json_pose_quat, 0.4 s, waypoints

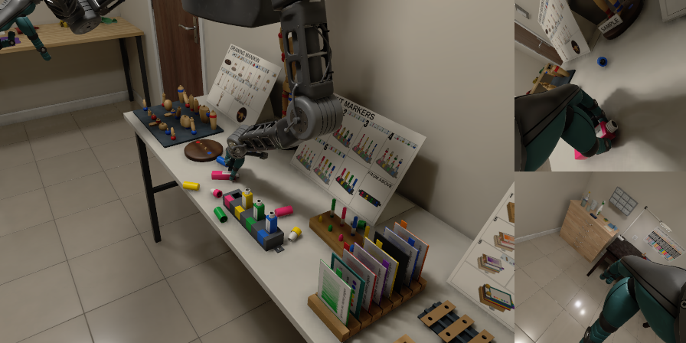R 511 -141 1302, 0 0 -100, 100 0 0, 96, tips 15 -12 123, 23 106 124, 6 106 125, -10 40 66. L -11 -33 818, 21 -19 -96, 67 74 0, 20, tips 15 -27 124, 24 -61 126, 6 -63 125, -10 -40 65. Base. Camera 727 874 1585, -58 -61 -54, -73 68 1
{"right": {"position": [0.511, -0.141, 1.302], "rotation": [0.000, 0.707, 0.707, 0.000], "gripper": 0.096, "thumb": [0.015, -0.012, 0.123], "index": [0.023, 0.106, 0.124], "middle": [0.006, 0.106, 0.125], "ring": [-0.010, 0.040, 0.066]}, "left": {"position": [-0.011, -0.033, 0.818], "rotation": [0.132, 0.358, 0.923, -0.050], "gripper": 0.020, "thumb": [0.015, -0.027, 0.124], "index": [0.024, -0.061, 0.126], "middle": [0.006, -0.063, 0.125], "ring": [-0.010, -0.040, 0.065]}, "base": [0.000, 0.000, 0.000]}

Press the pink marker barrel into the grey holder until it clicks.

{"right": {"position": [0.511, -0.142, 1.303], "middle": [0.005, 0.106, 0.125]}, "left": {"position": [-0.010, -0.030, 0.847], "rotation": [0.131, 0.362, 0.921, -0.051], "gripper": 0.004, "thumb": [0.018, -0.055, 0.115], "index": [0.021, -0.046, 0.121], "middle": [0.006, -0.051, 0.120], "ring": [-0.010, -0.040, 0.061]}}
